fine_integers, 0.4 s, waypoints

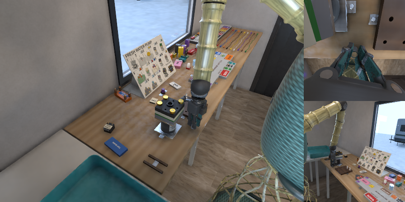R 470 6 43, -1 0 -100, -18 -98 1, 16. Base. Camera 193 676 744, 50 -60 -63, -77 -64 0
46996,612,4348,31246,-2811,-174,1643,0,0,0

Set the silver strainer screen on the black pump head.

47883,1280,20019,31253,-2810,-90,1160,-3,-1,-1
